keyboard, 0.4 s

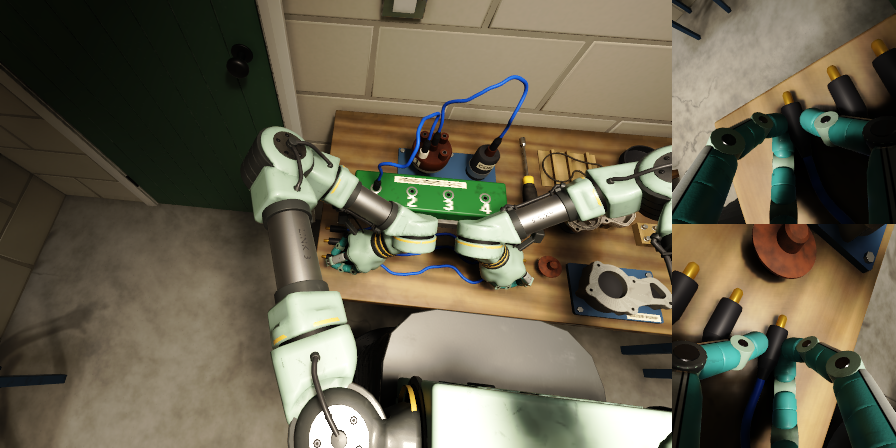R 403 780 179, 62 77 -15, -11 -11 -99, 6, tips 0 -23 144, 6 2 147, -3 3 146. L -9 780 224, -64 77 -2, 10 11 99, 6, tips 0 23 144, 6 -1 147, -3 -3 147. Base. Camera 796, -1 93 38, 100 1 0

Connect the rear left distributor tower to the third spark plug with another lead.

R> a1 r6 z29 L> d1 r6 z30 thumb 0 5 6 index 4 -2 10 middle -5 -2 10
